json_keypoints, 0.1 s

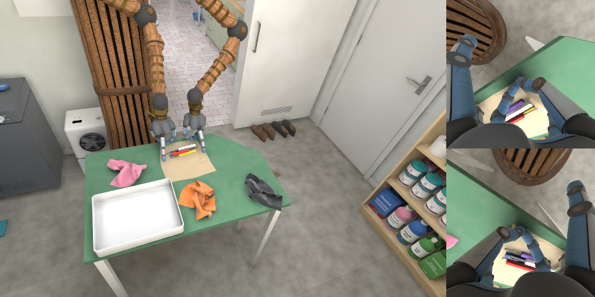R 342 138 857, 0 0 -100, 18 98 0, 0, tips 0 1 176, 123 0 174, 1 16 176, -122 0 175. L 338 316 856, 0 0 -100, -17 98 0, 0, tips 0 1 176, 118 0 176, 0 -18 177, -118 0 176. Base. Camera 1378 15 1860, -64 30 -70, 34 94 9
{"right": {"points": [342.3, 138.3, 976.6, 340.1, 128.3, 856.6, 343.7, 148.0, 856.6], "thumb": [0.0, 1.1, 175.8], "index": [122.7, 0.0, 174.5], "middle": [0.9, 16.0, 176.2], "ring": [-121.7, 0.1, 174.5]}, "left": {"points": [337.6, 315.9, 976.5, 336.1, 325.9, 856.5, 339.6, 306.2, 856.4], "thumb": [0.0, 0.8, 176.4], "index": [117.9, -0.1, 175.8], "middle": [-0.1, -17.8, 176.6], "ring": [-117.9, 0.1, 175.7]}, "base": [0.0, 0.0, 0.000]}

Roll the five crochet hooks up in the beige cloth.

{"right": {"points": [342.9, 140.6, 975.9, 340.8, 130.7, 855.9, 344.4, 150.4, 855.9], "thumb": [0.0, 10.6, 168.7], "index": [121.8, 0.0, 175.0], "middle": [0.4, -0.4, 166.7], "ring": [-118.5, 0.1, 176.2]}, "left": {"points": [338.6, 314.4, 976.4, 337.1, 324.5, 856.4, 340.6, 304.8, 856.4], "thumb": [0.0, -10.5, 168.8], "index": [116.0, -0.2, 176.7], "middle": [-0.2, -0.2, 166.6], "ring": [-115.2, 0.1, 176.8]}}
